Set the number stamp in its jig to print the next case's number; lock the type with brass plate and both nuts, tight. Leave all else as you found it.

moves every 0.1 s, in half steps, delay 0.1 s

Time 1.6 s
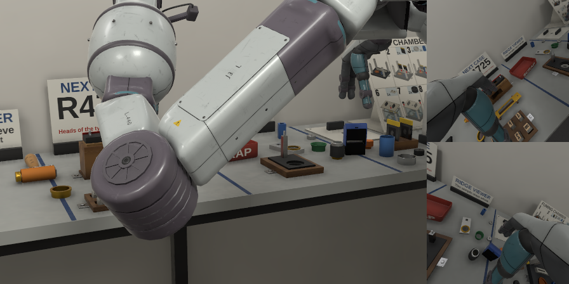C514 R587565646500600500483500599119t521486652i530630654m506630655e706526630 L466553578499600500517500402119t521513652i530370654m506370654e478560457

hold
Le495486490
Le487466476
Le482452468
Le480450467
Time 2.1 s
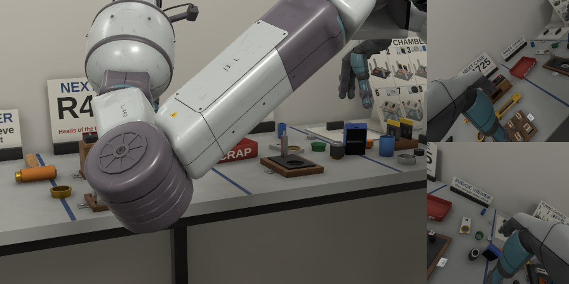C514 R587565646500600500483500599119t521486652i530630654m506630655e706526630 L466553578499600500517500402119t521513652i530370654m506370654e475554453

Le482448468
L498500499e485448471
Le486448474
Le486450474
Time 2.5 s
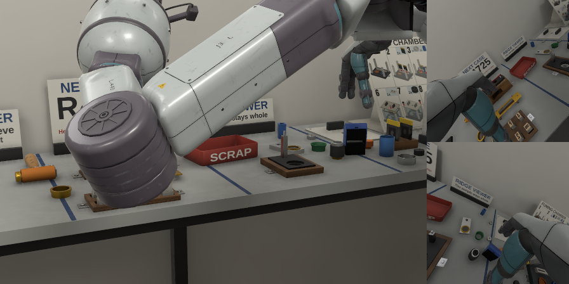C514 R587565646500600500483500599119t521486652i530630654m506630655e706526630 L466553578499600500517500401119t521513652i530370654m506370654e471543447

L501500498e487450476
Le487448478
Le488448481
Le489450483
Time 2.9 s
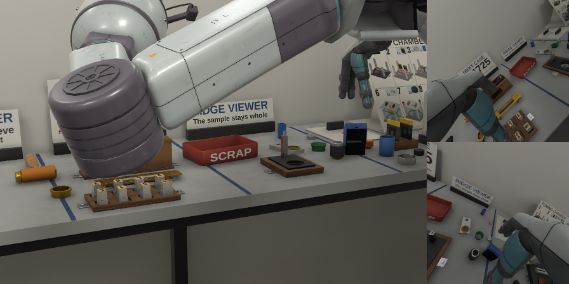C514 R587565646500600500483500599119t521486652i530630654m506630655e706526630 L466553578499600500517500401119t521513652i530370654m506370654e468531442

Le489448483
Le490454486
hold
hold
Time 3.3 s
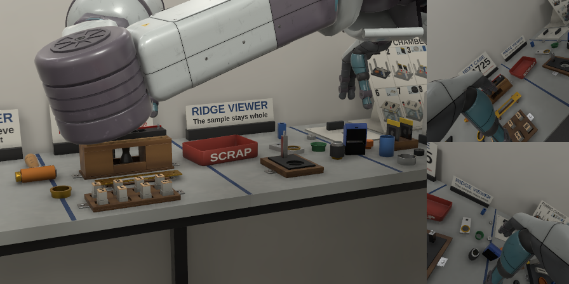C514 R587565646500600500483500599119t521486652i530630654m506630655e706526630 L466553578499600500517500401119t521513652i530370654m506370654e466523440

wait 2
Li499500500m500508500
Li496500500m500532494
Li493500499m501562471
Li493500499m502564445
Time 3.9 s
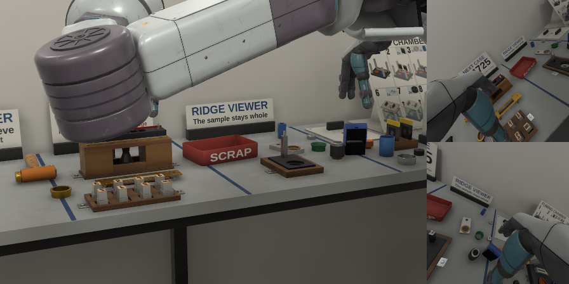C514 R587565646500600500483500599119t521486652i530630654m506630655e706526630 L466553578499600500517500401112t521514652i527371654m506391652e466523440

hold
hold
Lm501503491
Lm501501493
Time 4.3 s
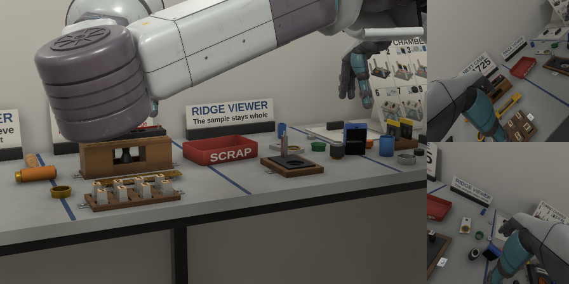C514 R587565646500600500483500599119t521486652i530630654m506630655e706526630 L466553578499600500517500401086t521514652i522371653m508445600e466523440

hold
L500502500500502500500t500498501i500509502
L501504498500510500500t500494501i500513502
L503510497500520500500t500491501i500515501
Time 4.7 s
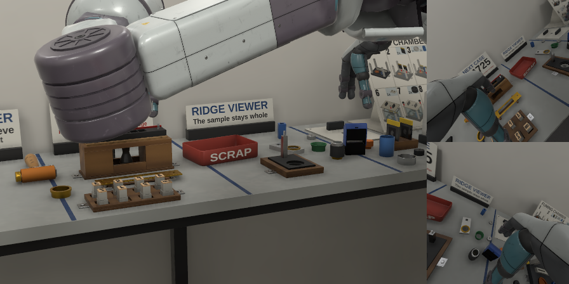C514 R587565646500600500483500599119t521486652i530630654m506630655e706526630 L466554578499600500515500401082t521513652i522375654m509445593e467523440

L506516496502532501500t500489501i500512500
L508520495503542499500t500489501i500510500
L511524493501550498500i500510500
L511528493503558499500t500496498i500511500
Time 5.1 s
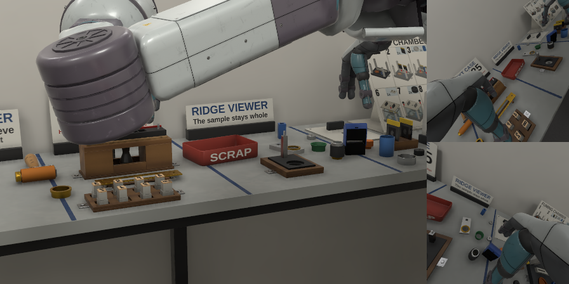C514 R587565646500600500483500599119t521486652i530630654m506630655e706526630 L468557577500600501489501401061t522499654i522391654m509445593e467523439

L511530493503564499500t500494499i500511500
L511532493501564498500t500491499i500511500e478490526
L511530493501564496500t499490500i500511500e471482532
L513532494501566496500t500489500i501511500
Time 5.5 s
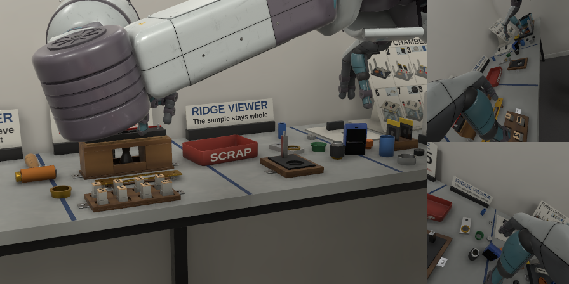C514 R587565646500600500483500599119t521486652i530630654m506630655e706526630 L471564575501600503445503416046t522492653i522405654m509445593e463521444

L513536494501564498500t500489500i501511500
L510544495501556498500t500488500i500504500
L508564496499542497500t500489500i500504500
L503574497498526499500t500490500i500503500e480484527
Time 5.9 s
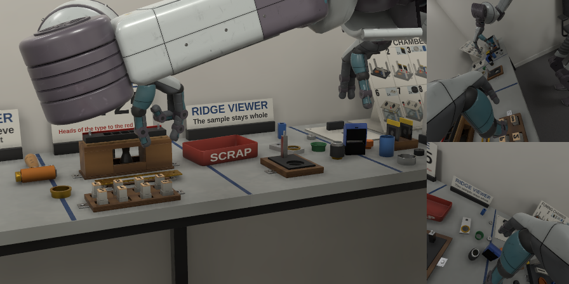C514 R587565646500600500483500599119t521486652i530630654m506630655e706526630 L473573574504600503415505448028t521479653i523415655m509445593e458519452

L501568496t500490500
L501550498500504500500t501500500
L500524500t501491498i502512497m500500497
Lt500499500i500501500m500500499
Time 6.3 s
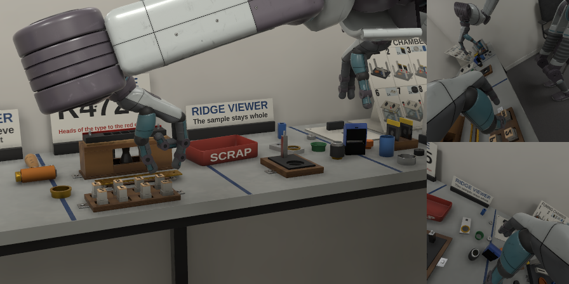C514 R587565646500600500483500599119t521486652i530630654m506630655e706526630 L473586573504600502411505455018t522470653i523418655m509445593e456518455

Lt500497501i500498501
Lt499499501m500500501
L500506500t500491498i501508498m500500499
L502520501t500498500i500499500m500500501
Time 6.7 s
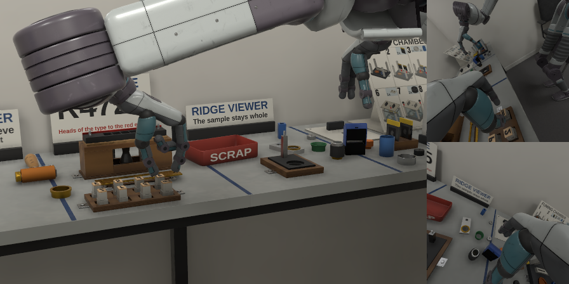C514 R587565646500600500483500599119t521486652i530630654m506630655e706526630 L474586573504600502411505455014t522467653i523419655m509445592e456518455

L501530503
L501532503
L499528502t500499500i500501500
L500516500t500495500i500504500
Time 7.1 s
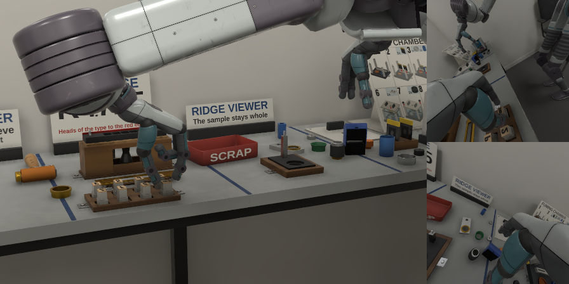C514 R587565646500600500483500599119t521486652i530630654m506630655e706526630 L474592574504600502411505455012t522465653i523419655m509445593e456519456

L500506500
Lt500496500i500504500e497492501
Lt500496500i501505500
Lt500496499i501504499m500500499
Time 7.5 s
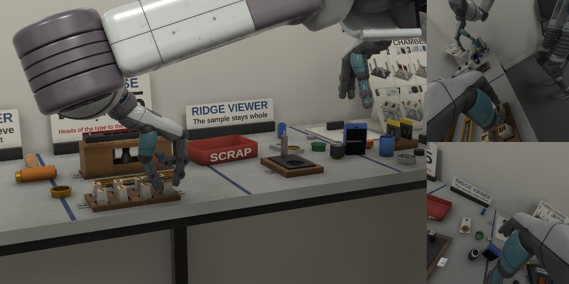C514 R587565646500600500483500599119t521486652i530630654m506630655e706526630 L474594574504600502411505455006t522461653i523423655m509445593e455518457

Lt501489497i502510497m500500496
Lt501483494i502516494
Lm500500496
Lt502483495i503517495m500500496
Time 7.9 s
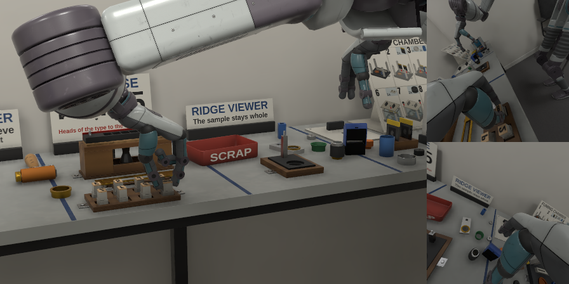C514 R587565646500600500483500599119t521486652i530630654m506630655e706526630 L474594574504600502411505455004t521459653i524424655m509445590e455518456

Lm500500496
L500492500m500500496
L500468500i502517494m500500496
L499442502500502500500
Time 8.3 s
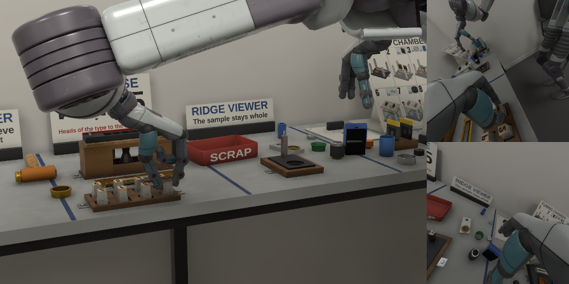C514 R587565646500600500483500599119t521486652i530630654m506630655e706526630 L474593574504600502411505455004t521459653i525425655m509445585e455518456

L497416508500506500500m500500496
L493408519500516500500e478476530
L484420543498534499500m500500497e451446576
L477444564498548499500e437428616
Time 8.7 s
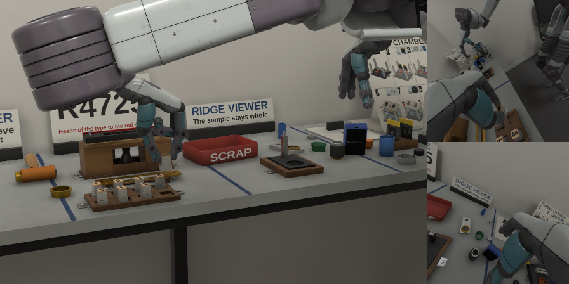C514 R587565646500600500483500599119t521486652i530630654m506630655e706526630 L473577575504600503408505460004t521459653i524425655m509445581e454516458

L474464572499554502500
L476482566497552501500
L477484564498552499500
L476482561500552500500
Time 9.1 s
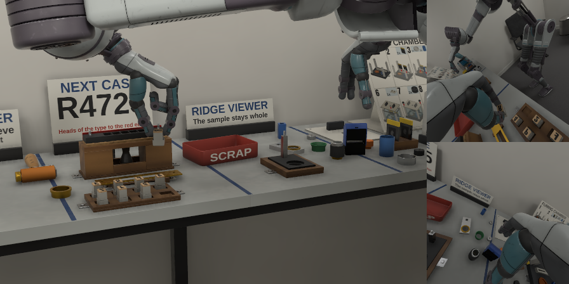C514 R587565646500600500483500599119t521486652i530630654m506630655e706526630 L468568591505600500400505501004t521459653i524425655m509445579e441492491

L476484561501550503500e493390638
L474484565499552502500e504400642
L472480573499558502500
L472482577500562500500
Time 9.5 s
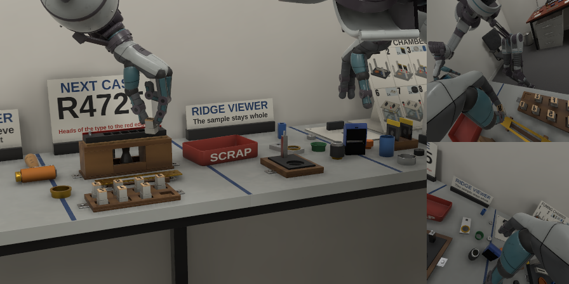C514 R587565646500600500483500599119t521486652i530630654m506630655e706526630 L463564605504600498408505540004t521459653i524425655m509445579e443471522

L473482582500564500500
L474482578499564502500
L475484570501558504500t504482495i503516495m500499499
L480496556501546503500
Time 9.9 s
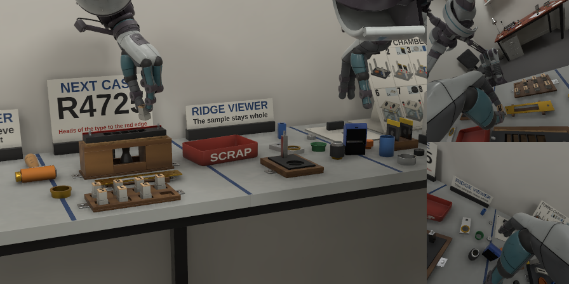C514 R587565646500600500483500599119t521486652i530630654m506630655e706526630 L459561620504600496433505574004t521459653i524425655m509445579e449465545

L484518539499534502500
L488536521499520502500
L493546508501508503500
L496538501
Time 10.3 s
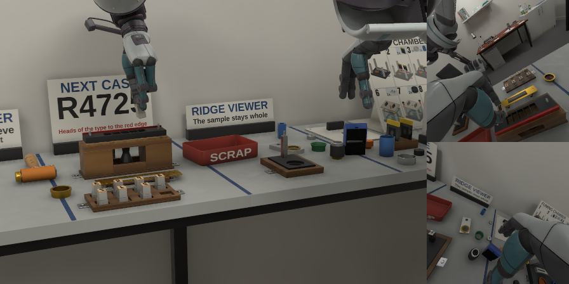C514 R587565646500600500483500599119t521486652i530630654m506630655e706526630 L456565630503600495455506589004t522459653i525425655m509444579e456466560

L499518497
hold
hold
hold
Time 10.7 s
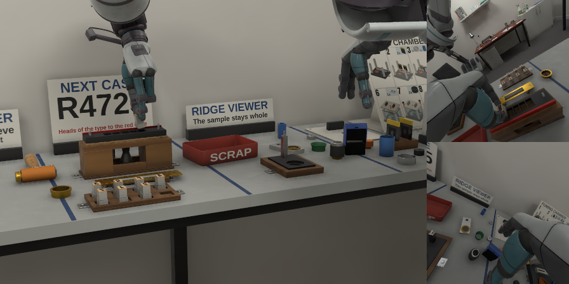C514 R587565646500600500483500599119t521486652i530630654m506630655e706526630 L455568630502600496455505589004t522459653i525425655m509444579e456467560

L505504504497500509500
L509508510493500519500
L511506510493498521500
L510506508492498516500
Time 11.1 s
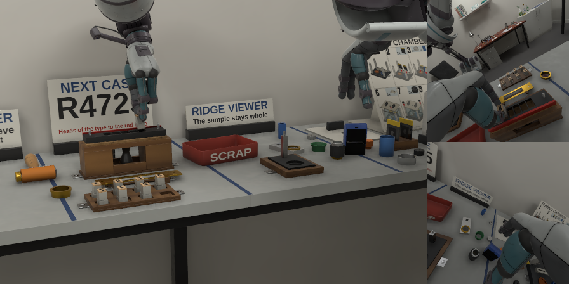C514 R587565646500600500483500599119t521486652i530630654m506630655e706526630 L456569631493600493454503589004t522459653i525425655m509444579e458466564

L506506502
L503508499
L501508498
L500510500
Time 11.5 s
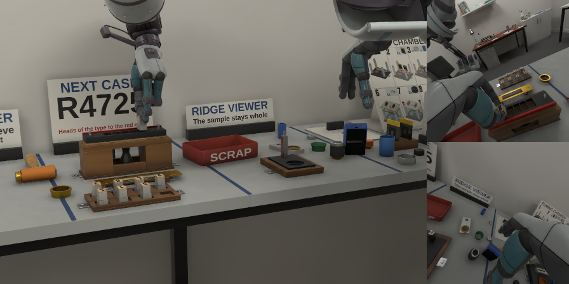C514 R587565646500600500483500599119t521486652i530630654m506630655e706526630 L457571631488599490454503589004t522459653i525425655m509444579e459466567

L500514500
L500518500
L500512500
hold
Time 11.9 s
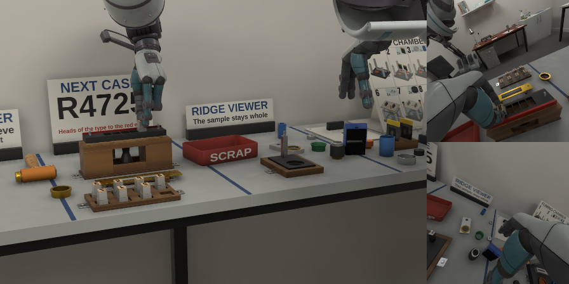C514 R587565646500600500483500599119t521486652i530630654m506630655e706526630 L457574631488599490454503589004t522459653i525425655m509444579e460467567

hold
hold
L500500500t503487496i501513496
L500502500t501496499i500504499
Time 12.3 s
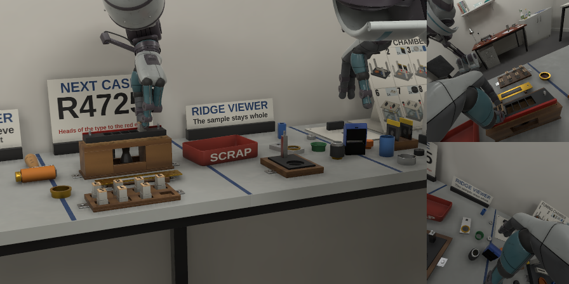C514 R587565646500600500483500599119t521486652i530630654m506630655e706526630 L457574631488599491454503589004t522459653i525425655m509444579e460467567

Lt500501500i500499500
hold
Lt500501500
L500498500t500501500i500499500
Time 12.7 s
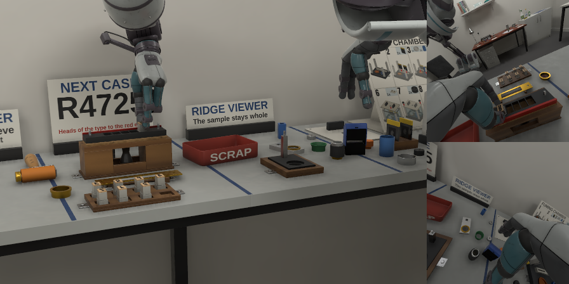C514 R587565646500600500483500599119t521486652i530630654m506630655e706526630 L457574631488599491454503589007t522461653i524422655m509444579e460467567

L500478500t500503500i500497500
L499456491t500505500i499495500m500501504
L496454464501500498500m500502508
L492468433501500496500t500502500i499499500m500502509
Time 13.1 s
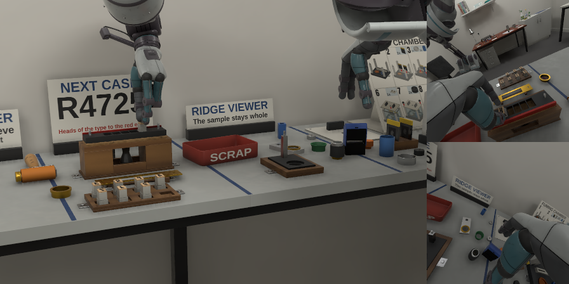C514 R587565646500600500483500599119t521486652i530630654m506630655e706526630 L457568630488599491454503589012t522464653i524419655m509445580e457464562

L488490411503500492500m500501509
L487506402503500492500m500500503
L487514400503500492500m500500503
L487514402501502492500m500500503
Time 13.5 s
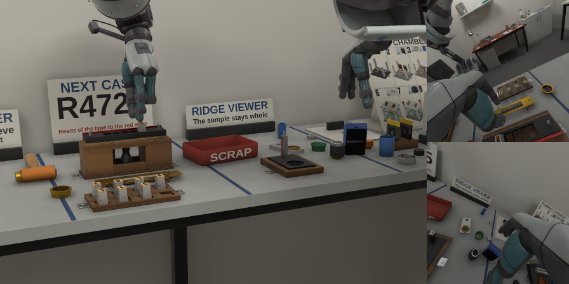C514 R587565646500600500483500599119t521486652i530630654m506630655e706526630 L454566611492599493454502589012t522465653i523419655m509446589e448465540

L487514402501502492500
L488514402501500492500m499499502
L488520402501500492500
L488530409500500494500
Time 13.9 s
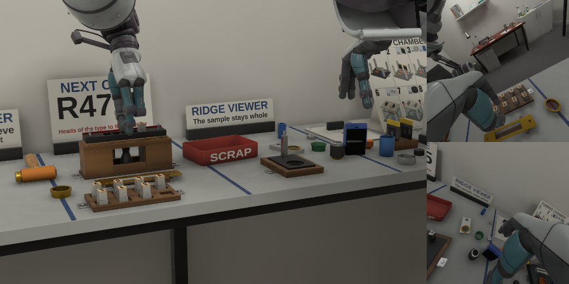C514 R587565646500600500483500599119t521486652i530630654m506630655e706526630 L451569590498600495455504589012t522465653i523419655m509446592e442474515

L490550428501500496500
L494568453501500496500
L498566476
L498550493
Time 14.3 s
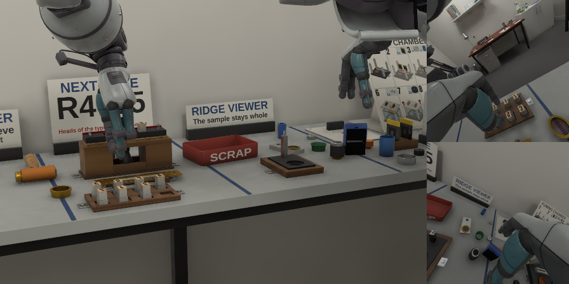C514 R587565645500600500483500599119t521486652i530630654m506630655e706526630 L449581576502600497455504589013t522465653i523419655m508446593e441482505

L500526500
L500508500
hold
hold
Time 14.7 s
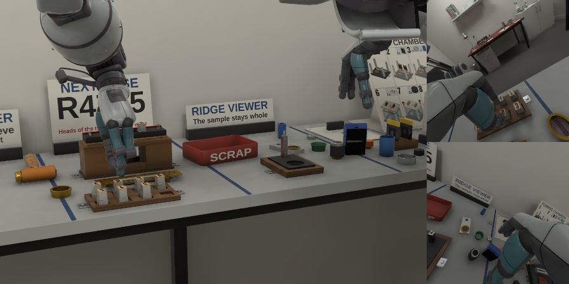C514 R587565646500600500483500599119t521486652i530630654m506630655e706526630 L448586576502600496455504589013t522465653i523419655m508446593e441482507

L502516501
L502530501
L500532500
L500526500t500498500i500503500
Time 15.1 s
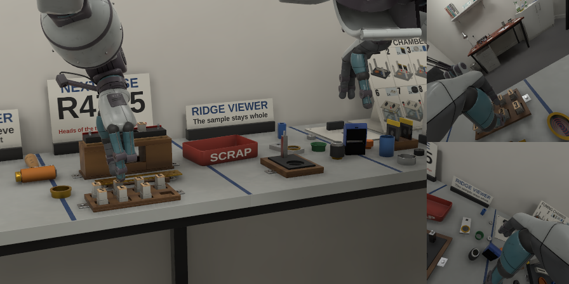C514 R587565646500600500483500599119t521486652i530630654m506630655e706526630 L449590575502600496455504589013t522465653i523419655m508446593e441481510

L501518498t499495500i500506500
L501508498i500507500
Lt500495500i501507500
Lt500499499i500503499
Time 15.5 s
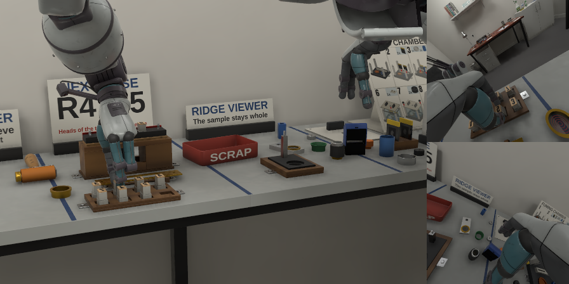C514 R587565646500600500483500599119t521486652i530630654m506630655e706526630 L449594575502600496455504589007t521462654i523424656m508446593e441481512

Lt501493498i501508497m500500499
Lt501486496i502514495m501501496
Lt502481494i503517494
Lm500500496
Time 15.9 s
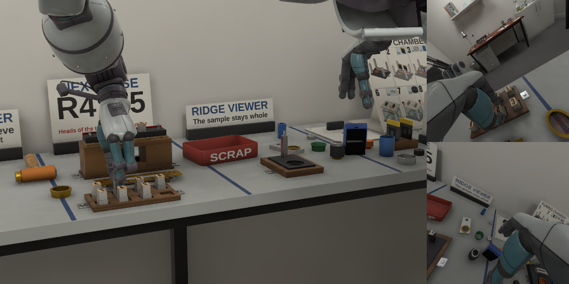C514 R587565646500600500483500599119t521486652i530630654m506630655e706526630 L449594575502600496455504589005t521461653i524426655m509446590e441481512

Lm500500496
Lt502483495i503517494m500500496
L500496500m500500496
L500476500
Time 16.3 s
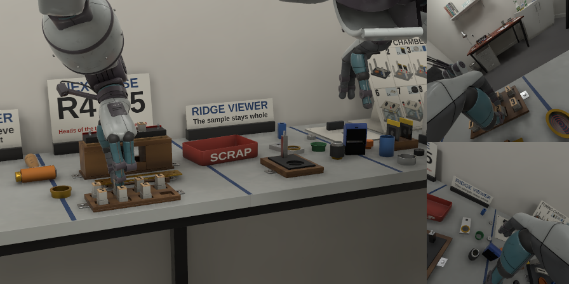C514 R587565646500600500483500599119t521486652i530630654m506630655e706526630 L449593575502600496455504589004t521460653i524426655m509446586e441481511

L501450503m500500496
L501422504500496500500
L497408508500486500500t503483495m500500496
L494420517498468499500
